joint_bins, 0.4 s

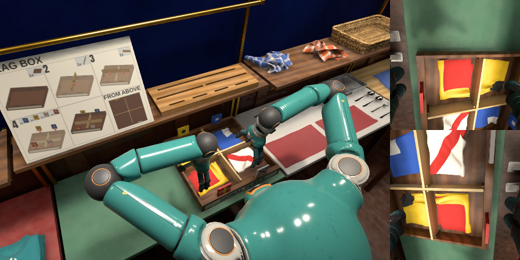R joints 106 66 -67 137 91 -89 -84, 367 -124 1014, 26 1 -96, -96 1 -26, 124, tips 0 -72 146, 12 69 147, -12 70 147. L joints 107 64 -68 137 90 -89 -83, 369 114 1015, 28 -1 -96, 96 0 28, 126, tips 0 72 146, 12 -70 147, -12 -71 147. Torso joints 452. Base. Camera -103 386 1795, 61 -34 -71, -48 -88 2

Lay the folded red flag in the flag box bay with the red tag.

136 145 137 146 134 126 132 255 128 126 127 128 131 127 128 130 127 136 143 137 147 132 123 134 255 128 130 127 128 127 128 128 128 128 128 128 128 128
